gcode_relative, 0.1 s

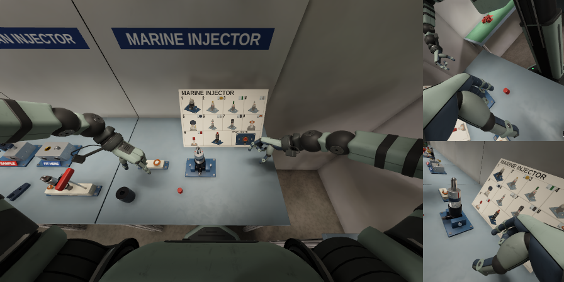R 425 -181 158, -29 49 -82, 86 51 0, 36, tips 12 6 104, 13 72 106, 5 37 62, -8 34 55. L 346 269 187, -17 7 -98, 18 98 4, 51, tips 13 4 105, 13 -83 106, 5 -37 63, -8 -34 55. Base. Head 0 54. Camera 126 0 676, 58 0 -82, 0 -100 0

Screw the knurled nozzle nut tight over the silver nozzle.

T1 G91 G1 X0.0 Y0.0 Z0.0 A0.0 B0.0 C0.0 S36.0
T2 G91 G1 X-7.7 Y15.7 Z-14.0 A-0.5 B-1.4 C1.5 S50.8
